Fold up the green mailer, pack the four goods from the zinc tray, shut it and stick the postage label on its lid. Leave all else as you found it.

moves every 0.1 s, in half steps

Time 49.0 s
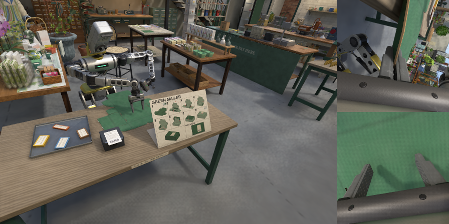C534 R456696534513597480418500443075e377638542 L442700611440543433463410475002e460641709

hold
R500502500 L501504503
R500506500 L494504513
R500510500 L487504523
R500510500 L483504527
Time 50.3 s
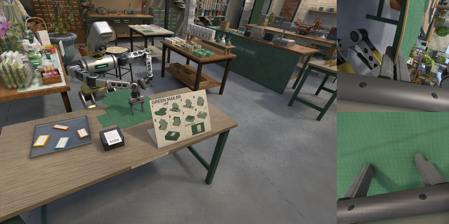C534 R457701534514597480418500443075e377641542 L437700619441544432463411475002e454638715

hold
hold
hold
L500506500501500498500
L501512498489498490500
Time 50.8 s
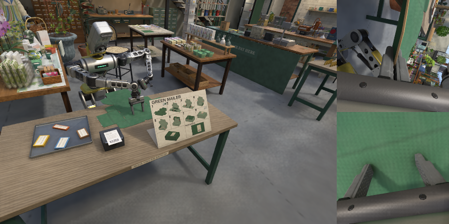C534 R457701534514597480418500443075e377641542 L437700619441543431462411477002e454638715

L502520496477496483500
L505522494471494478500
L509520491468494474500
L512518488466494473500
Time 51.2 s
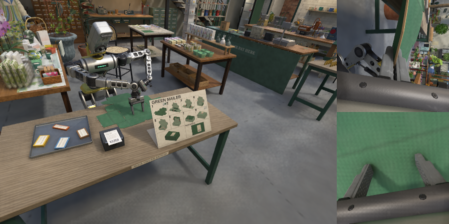C534 R457701534514597479418500442075e377641542 L437704618447536423448414496002e454639715

L514510484471494478500
L513482486491494491500
L510452487512494508500
L509436485521496516500
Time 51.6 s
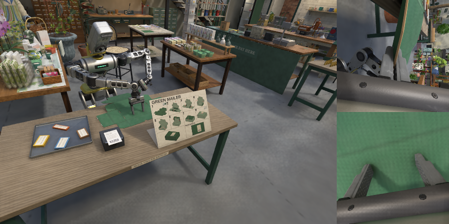C534 R457701534515597479418500443075e377641542 L438700617448538423447415494002e452639716

L511434481522496519500
L515436476520496518500
L518436471520494518500
L523436464522494519500
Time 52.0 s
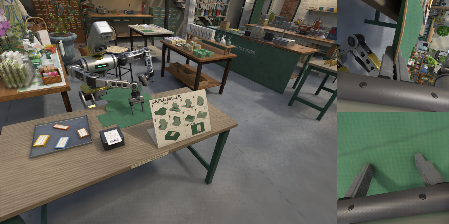C534 R457701534515597479418500443075e377641542 L440687615442544432461411476002e452636716

R496528505 L528438458524494520500
L531442453527496522500
L532446451529496522500
L535452448531496523500
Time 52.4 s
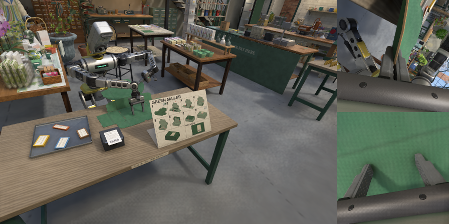C534 R457701534515596478418500443075e377641542 L446674607434548442476413456002e460639709

L538460443533496524500e555518431
L539470441534496522500e553514421
L541478440534496522500e548512412
L542490438534496522500e542510411
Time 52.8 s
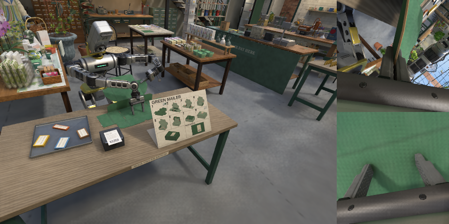C534 R457701534515596478418500443075e377641542 L454666596426548452490423437002e470643692

L542500438534498522500
L542508438536498523500
L539516441536498523500
L532522451533500520500
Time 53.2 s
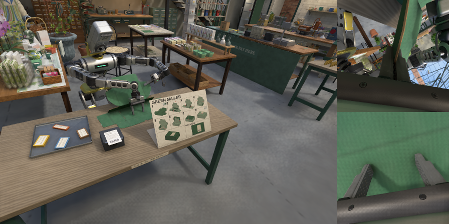C534 R457701534515597479418500443075e377641542 L463666584419544462502437422002e477644672

L525524461528500515500
L518526471523500513500
L514530475520500509500
L512536479518500508500
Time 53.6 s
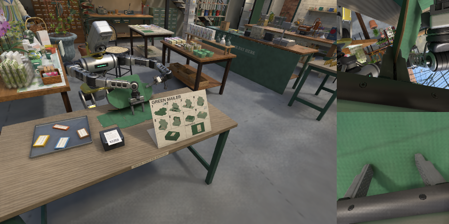C534 R457701534515596478418500443075e377641542 L467667579415541467508447415002e478645659

L512540479518500508500
L512544479518502508500
L512548479519502507500
L508548484515502505500
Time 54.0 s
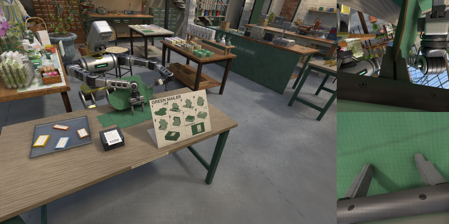C534 R457701534515596478418500443075e377641542 L469667576413538470511454412002e477646651

hold
hold
L496526500507502499500
L484514515498502490500
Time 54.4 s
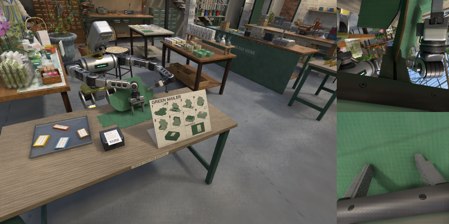C534 R457701534515597479418500443075e377641542 L470670575413538469511454412002e477647650

L472502531488504483500
L466490539484504482500
L465486541484502482500
L461490546485502484500
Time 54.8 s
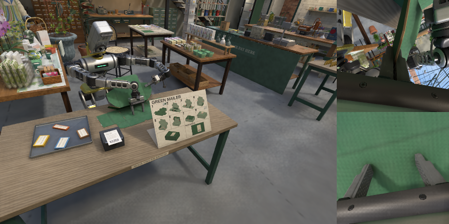C534 R457701534515597479418500443075e377641542 L463666583419544462504438421002e477645667

L459494549485502484500
L458498551485502484500
L459500549487502485500
L474504532495500491500
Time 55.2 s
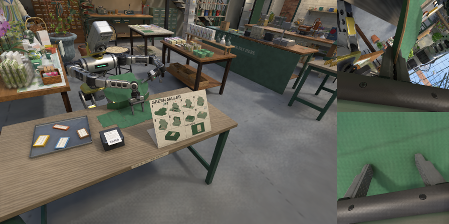C534 R457701534515597479418500442075e377641542 L455664594423547456496428431002e474643684

L489504508502500496500
L499506497
hold
L499506497
R493528506 L496506498 B501500501
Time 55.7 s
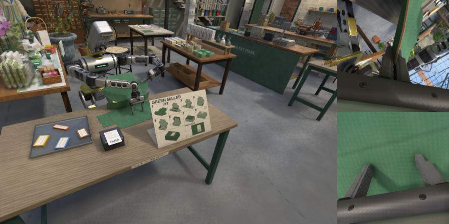C534 R457701534515597479418500442075e377641542 L455664595424547456495428431002e473643686

R489528508 L493506501 B504500502
R485528513 L489506504 B507500504
R482528516 L488506507 B509500506
R478528518504502502500 L484506510503500499500 B511500507
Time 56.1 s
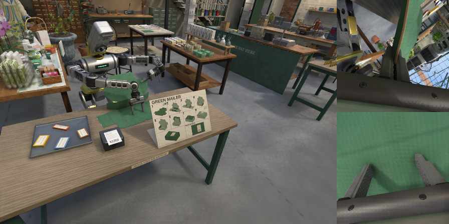C534 R457701534515597479418500442075e378640537 L455664595424547456495428431002e473643687

R476528522 L483506512 B513500508
R476528524 L483506512504500500500 B515500509
R474528523504502502500 L483506512504500500500 B515501509
R475528521 L482506511504500497500 B515501509
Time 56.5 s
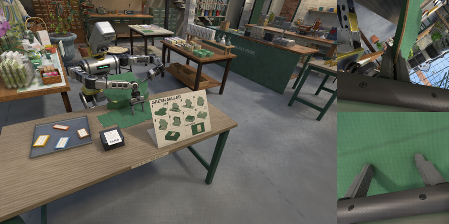C534 R457701534515597479419500442075e380639529 L455664596424546455496428431002e475643689

R475528519504502502500 L482506509504502497500 B514500509
R474528517504502502500 L484506506505502498500 B513500509
R476528513504502502500 L485506504 B512500507
R480528510 L488506503504500500500 B510500506
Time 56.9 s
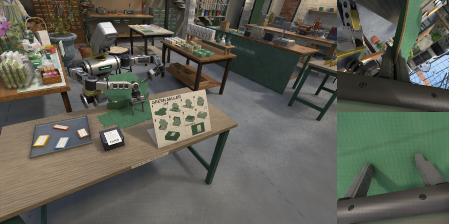C534 R458701535515597479419500442075e383638521 L455664596424547455496428431002e476642689

R483528508502502501500 L492506498504500500500 B507500504
R489528504 L495506496504502497500 B504500503
R493528501 L496506494
R495528497504502502500 L499506493
